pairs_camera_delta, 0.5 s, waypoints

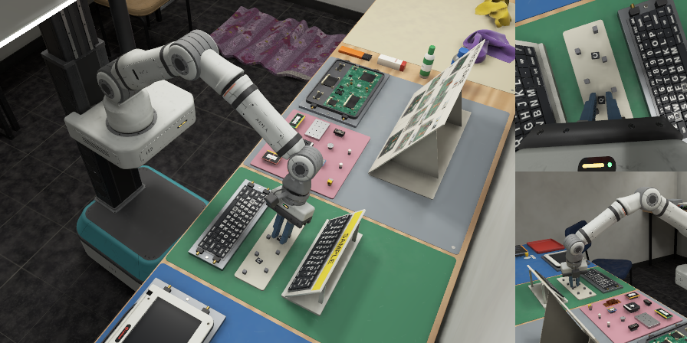R 57 166 1286, -24 83 51, -74 -50 46, 17. Camera 1085, -1 -67 -74

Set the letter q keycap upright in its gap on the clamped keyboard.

position x=+0 y=+0 z=+1 grip=-8
